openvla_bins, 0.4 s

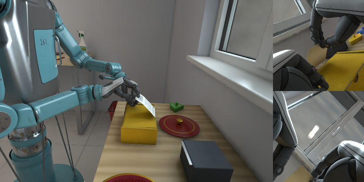R -1 16 675, 86 48 17, 50 -84 -22, 0, tips 15 39 124, 21 52 125, 4 49 125. L -21 60 760, 13 99 -10, -82 17 55, 0, tips 13 -41 122, 22 -49 125, 3 -49 125. Base. Camera 1134, 4 -93 -35

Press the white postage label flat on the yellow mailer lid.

126 135 130 122 120 126 0 128 128 128 128 128 128 128 128 128 157 121 125 116 144 127 0 128 128 128 128 128 128 129 129 128 128 128 128
